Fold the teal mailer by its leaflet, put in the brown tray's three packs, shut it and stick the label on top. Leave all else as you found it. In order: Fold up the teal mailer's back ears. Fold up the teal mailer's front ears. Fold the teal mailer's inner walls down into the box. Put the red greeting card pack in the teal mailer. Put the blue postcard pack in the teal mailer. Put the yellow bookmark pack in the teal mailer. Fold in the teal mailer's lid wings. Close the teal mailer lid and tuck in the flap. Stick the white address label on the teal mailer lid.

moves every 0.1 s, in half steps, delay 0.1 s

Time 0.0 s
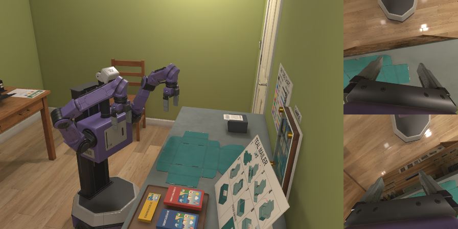C524 R438671590500600500555500584094e365657579 L502668644500600500555500584094e465651709

hold
R500498500 L500498500
R500494500e500494500 L500494500e500494500
R500486500e500486500 L500486500e500486500
R500476500e500476500 L500476500e500474502
R500466500e500466498 L500466500e500466502
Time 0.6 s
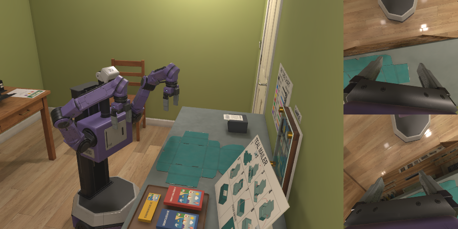C524 R438670589500600500555500584094e365656579 L502667644500600500555500584094e465651709

R500458500e500458498 L500458500e500458502
R500450500e500450500 L500450500e500450500
R500444500e500444502 L500442500e500446498
R500436500e500438508 L500434500e499444494
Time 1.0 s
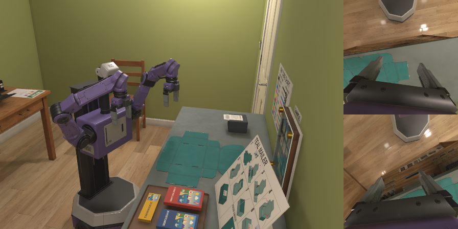C524 R438663589500600500555500584094e365650579 L502660644500600500555500584094e465644709

R500430500e501436510 L500430500e498444490
R498434500e501438506 L500436500e497444495
R499438502e501442504 L500440500e497444497
R500442500e500444502 L500444500e500444498
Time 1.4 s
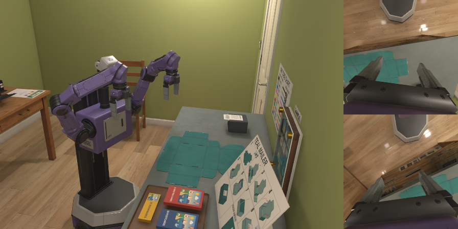C524 R438652589500600500555500584094e365640580 L502649644500600500555500584094e465635708

R500444500e500444502 L500442500e500444500
R500444500e500444500 L500442502e500444500
R500446502e500446498 L500446500e500444502
R500444500e500444500 L500444500e500444500
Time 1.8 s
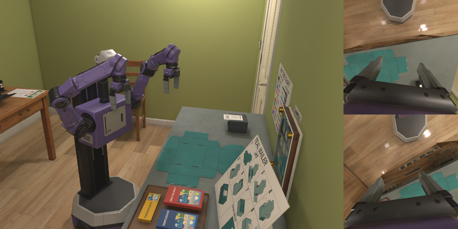C524 R438643589500600500555500584094e365630581 L502640644500600500555500584094e465626707

R500446500e500446498 L500446500e500444502
R500444500e500444500 L500442500e500444500
R500444500e500444498 L500444500e500444502
R500442500e500442500 L500442500e500444500
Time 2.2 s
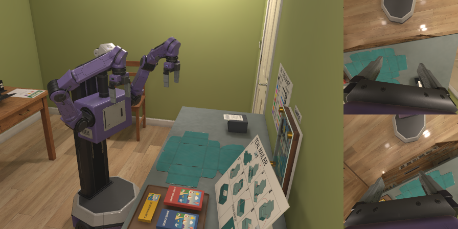C524 R438634589500600500555500584094e365621581 L502631644500600500555500584094e465617708

R500444500e500444500 L500444500e500444500
R500444500e500446500 L500446500e500444500
R500446500e500446498 L500446500e500444502
R500444500e500444500 L500444500e500444500
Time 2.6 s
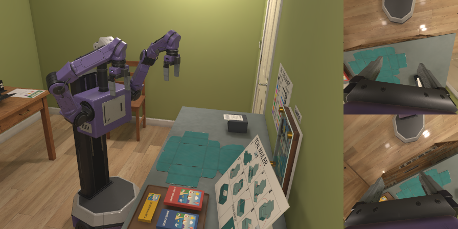C524 R438625589500600500555500584094e365612581 L502622644500600500555500584094e465608707

R500444500e500444500 L500444500e500444502
R500442500e500444502 L500442500e500444498
R498444500e500444500 L500444500e500444500
R500442502e500444500 L500442500e500444500
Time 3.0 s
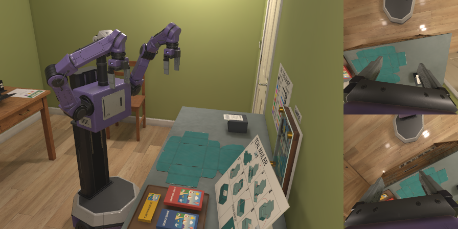C524 R438616589500600500555500584094e365603581 L502612644500600500555500584094e465599708

R500446502e500444498 L500446500e500442502
R500444500e500444498 L500444500e500442502
R500444500e500444498 L500444502e499442502
R500444500e500444500 L498442500e500444500
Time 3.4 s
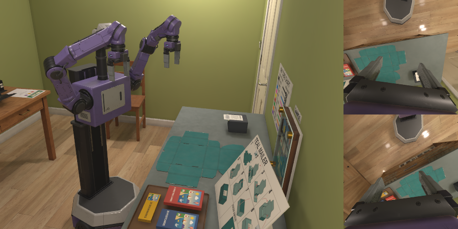C524 R438606590500600500555500584094e365594580 L502603644500600500555500584094e465589708

R500444500e500444500 L498444500e500444500
R500442500e500444502 L498442500e500444498
R500444500e500444500 L500446500e500444500
R500446500e500446500 L500446500e500444500
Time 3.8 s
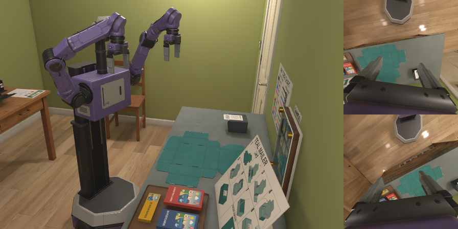C524 R438597589500600500555500584094e365585580 L502594644500600500555500584094e465580708

R498444500e500444500 L500444500e500446500
R498444500e500444500 L500444500e500446500
R500444500e500446500 L500444500e500444500
R500446500e500446498 L500446500e500444502
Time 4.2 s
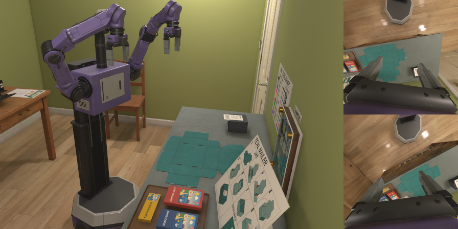C524 R438588589500600500555500584094e365576581 L502585644500600500555500584094e465571708

R500448500e499446496 L500448502e501444504
R500454500e498450492 L500454500e502444508
R500462500e499456490 L500460500e502448510
R500470500e500466492 L500470500e501460506
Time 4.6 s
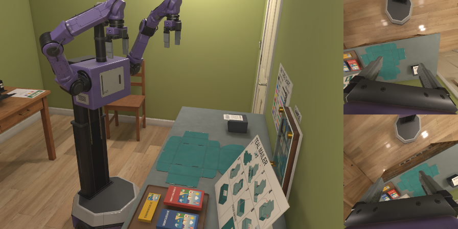C524 R438580589500600500555500584094e365567580 L502577644500600500555500584094e465562708

R500478500e499478496 L500478500e501474504
hold
hold
hold
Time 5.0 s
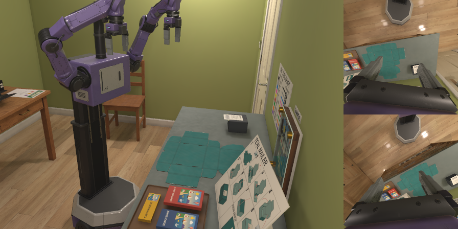C524 R438577589500600500555500584094e365563579 L502574644500600500555500584094e465557709

hold
B500500498
B500500491
B500500480
B500500469
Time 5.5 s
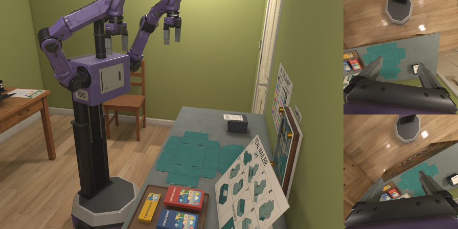C524 R437577589500600500556500583094e364562579 L501573642500600500556500583094e465556708

L497498497 B500500458
R495500497 B500500448
B500500440
L498500499 B500500433
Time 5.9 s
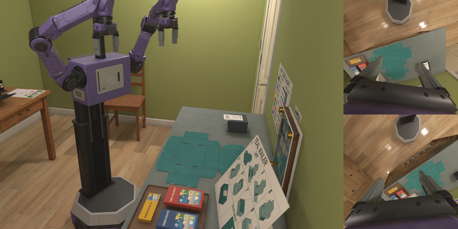C524 R424577583500600500566500575094e352562583 L495573627500600500566500575094e468556699

B500500427
B500500422
B500500420
B500500418
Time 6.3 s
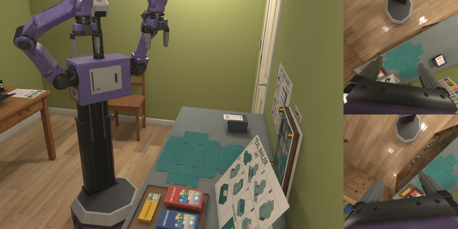C524 R401577578500600500581500559094e332562592 L480573605500600500581500559094e469557682

L498498500 B500500419
B500500420
B500500424
B500500429
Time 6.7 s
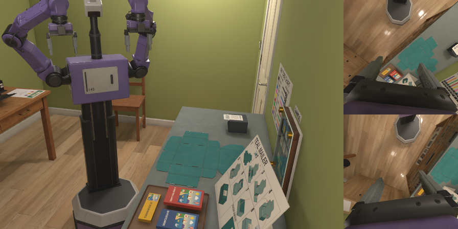C524 R376577577500600500592500538094e312562608 L459573586500600500592500538094e467557663

B500500435
B500500443
L502500501 B500500452
B500500462
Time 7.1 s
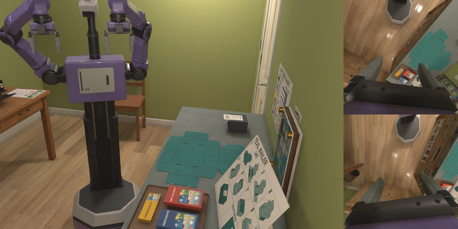C524 R357577581500600500598500521094e299562624 L440573574500600500598500521094e461557648

L504500501 B500500472
B500500483
R504500499 L504500501 B501500494
L504500501 B508500500
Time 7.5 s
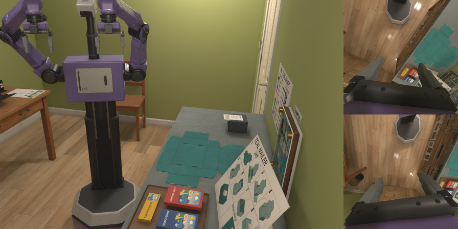C524 R350577584500600500599500513094e294562632 L432573571500600500599500513094e458557641

B519500501
B532500500
B543500500
R500504485 B553500500
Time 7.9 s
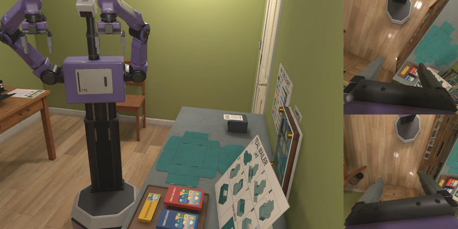C524 R351576576500600500599500513094e295562624 L434573563500600499599500513094e459556634

B560500500
B565500500
B567500500
B567500499
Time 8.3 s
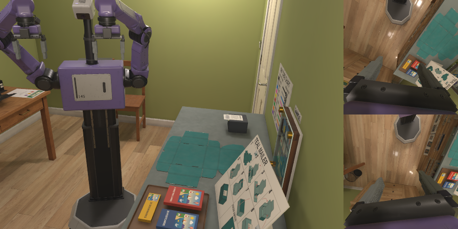C524 R355577549500600500599500513094e299562600 L438573536500600500599500513094e462556610

B564500499
B559500499
B552500500
B542500500
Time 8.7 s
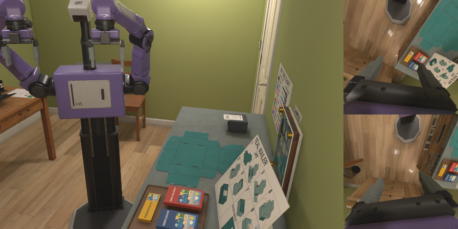C524 R358577522500600501599500513094e302562574 L441574509500600500599500513094e466556583

B531500500
B519500500
hold
B501500505
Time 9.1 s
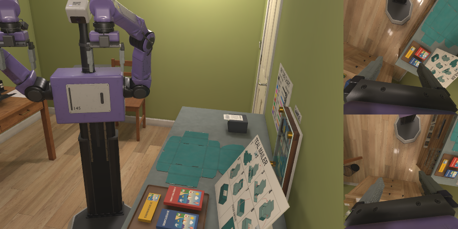C524 R360577510500600501599500513094e304562560 L443574497500600500599500513094e468556569

B499500513
B499500523
R505500497 L505502497 B500500532
B500500540
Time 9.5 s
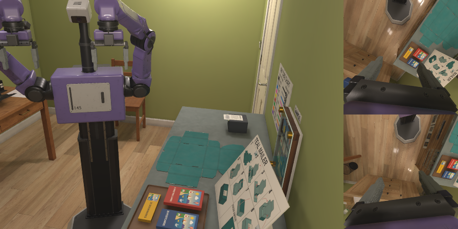C524 R364576511500600500598500518094e306562557 L447573501500600500598500518094e469556572

B500500547
R502500501 L503498503 B500500554
B500500561
B500500567
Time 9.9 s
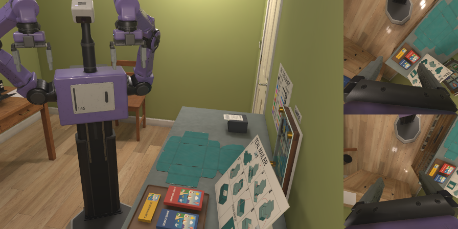C524 R379577506500600500595500532094e314562545 L463573509500600500595500532094e474556581

B500500571
B500500576
B500500580
L501500504 B500500583
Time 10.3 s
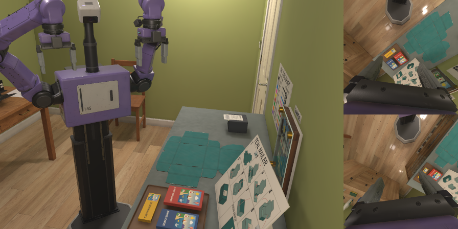C524 R402577505500600500586500551094e329562529 L483573525500600500586500551094e478556598

R501498504 L501500504 B500500584
B500500585
B500500586
B500500585
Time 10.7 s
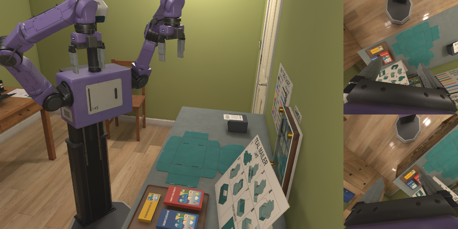C524 R428577509500600500571500571094e351562515 L501573550500600500571500571094e479556618

R500500500 B500500583
B500500580
B500500577
B500500573
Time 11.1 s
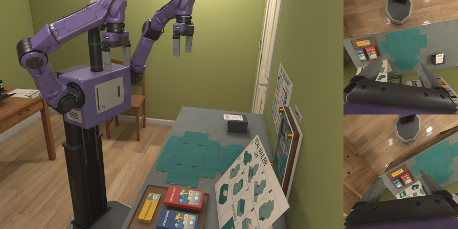C524 R451577520500600500552500585094e376562507 L513573576500600500552500585094e475556638

B500500568
B500500562
B500500555
R498500499 B500500548
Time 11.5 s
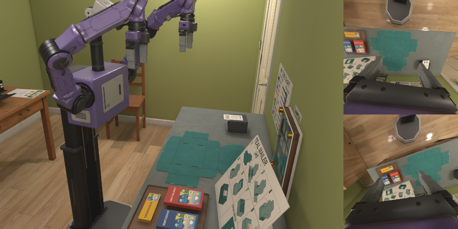C524 R468577532500600500534500594094e397562505 L518573599500600500534500594094e468556653

L497500497 B500500540
B500500532
L499500496 B500500524
B500500515
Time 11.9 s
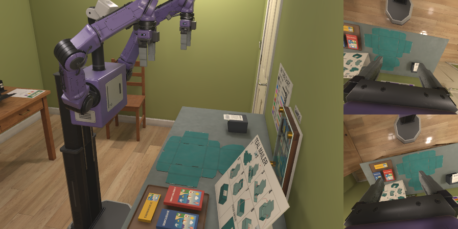C524 R476577540500600500524500597094e410562506 L518573613500600500524500597094e462556661

R497500497 B500500507
L500500498
hold
hold
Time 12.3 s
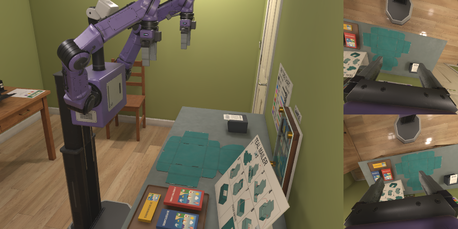C524 R477577541500600500522500598094e413562506 L518573615500600500522500598094e460556663

hold
hold
L502502501
L508514500500500502500
L525540502500498506500
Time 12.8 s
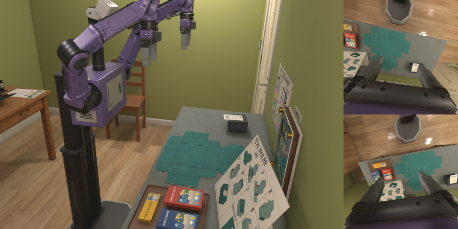C524 R477577541500600500522500598094e413562506 L518573615500600500522500598094e460556663

L546574503499496511500e548526517
L569614505497494513500e569542528
L586652507496492516500e585558536
L595686509495494514500e595574542
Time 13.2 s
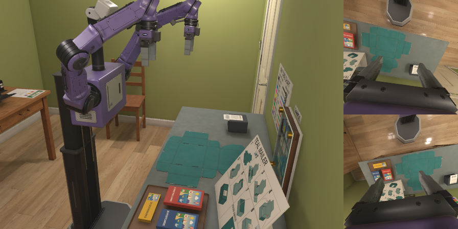C524 R477577541500600500522500598094e413562506 L524583615495600500520501598094e466560665

L598712510495494512500e599592549
L592730512493498506500e596606554
L583738516490500501500e587616558
L570734517488502495500e571620562
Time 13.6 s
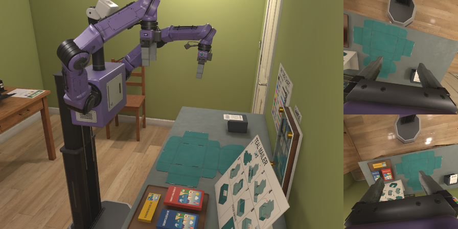C524 R477577541500600500522500598094e413562506 L539615616487599497516505599094e482573671

L559720520487504489500e557616562
L546694517488506486500e541608558
L533664516488508485500e528594553
L524626513490506486500e517574541
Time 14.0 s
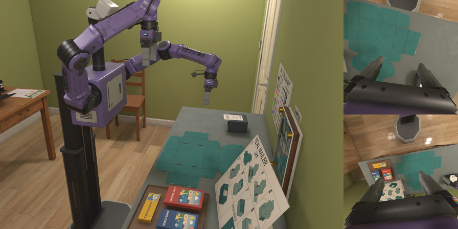C524 R477577541500600500522500598094e413562506 L550652619490599491518511598094e493592681

L515586509493504489500e508552531
L507548504496502493500
hold
L500508500
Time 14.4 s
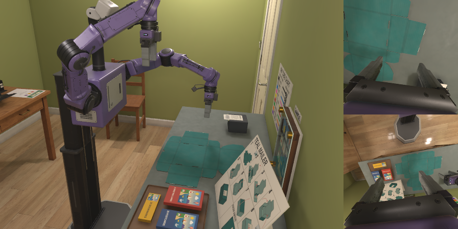C524 R477577541500600500522500598094e413562506 L553669621496599487522514597094e495602686

hold
hold
R504506499500500500460
R523540492502500500460
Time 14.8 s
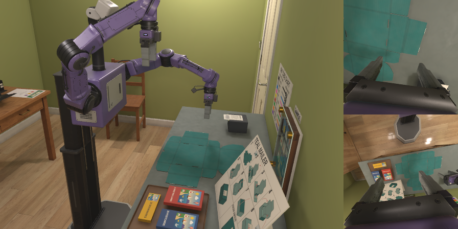C524 R477577541500600500522500598094e413562506 L553670621497599487522514597094e495603686

R546580484504500499461
R563610478e555568439
R572622476506500499500
R574626475506500499500
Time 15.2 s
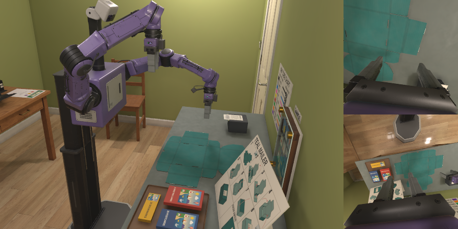C524 R483586540500600501522499598040e418568500 L553670621497599487522514597094e495603686

R573626477506500499500
R571626478505500497500e546574463
R571626478505500497500e544574468
R572626476505500497500e543572473
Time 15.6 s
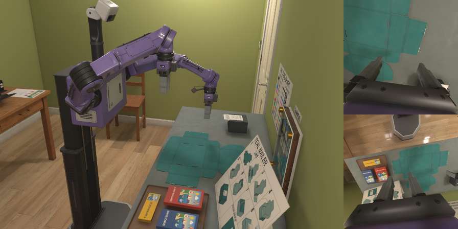C524 R495607536500600505522496597040e426580493 L553670621497599487522514597094e495603686

R572626476506500499500e540568480
R572626476505500497500e540564486
R570628476505502497500e539564490
R573626477505502497500e540562496
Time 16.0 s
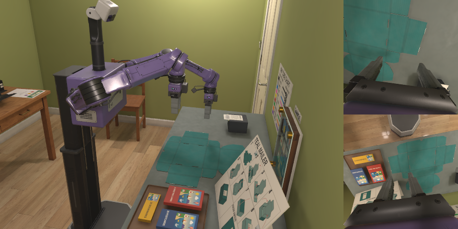C524 R506628532501600508522492597040e433591489 L553670621497599487522514597094e495603686

R572626476505500497500e541562500
R572626476505500497500e543560506
R572628476505500497500e546562511
R573628477e546558517
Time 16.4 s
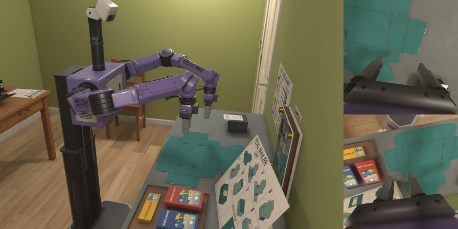C524 R518648528502599511522489597040e440601489 L553670621497599487522514597094e495603686

R569620478505500497500e547556521
R549586483503500497500e533542516
R527548491
hold
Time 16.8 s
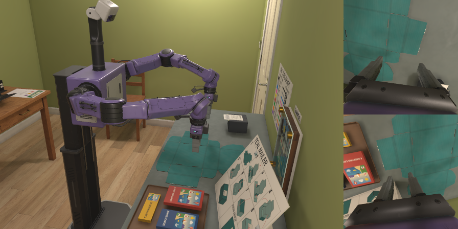C524 R529668525502599514522486597040e448610492 L553670621497599487522514597094e495603686

R502502500
hold
hold
R519534512 L514534482498500500460
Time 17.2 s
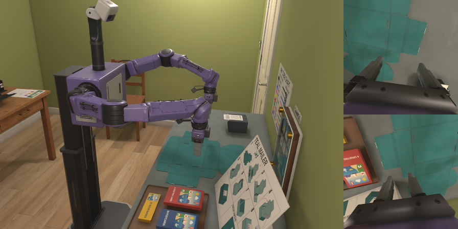C524 R530670524503599514522486596040e448611492 L553670621497599487522514597094e495603686

R539566523 L526566463498500500460
R554594534502500500500 L534594446498500500460
R562604534e557554556 L539604441498500500482
R560606534e556560560 L538606439
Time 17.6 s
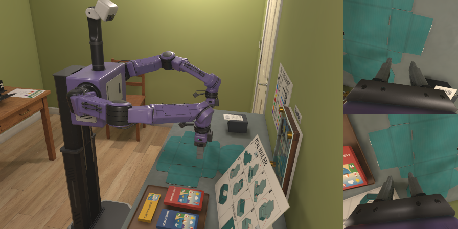C524 R535678527503599514522486596040e453614497 L556678617496599486522514596048e498607680

R556602533e550562568 L533602442498500499500
R545592530501500498500 L527594452
R535582524 L522584464
R522572513 L513572478e498558453
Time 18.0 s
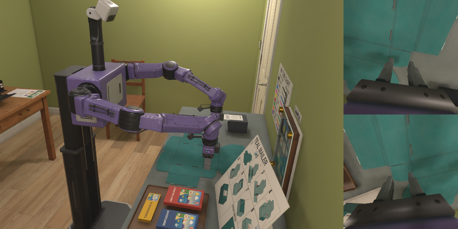C524 R544695532503599515522485596040e462624507 L562694608496599485522515596040e500619666

R512558505 L507560488
R502538501 L503538495
R499518504 L498520500
R487512514 L488514511
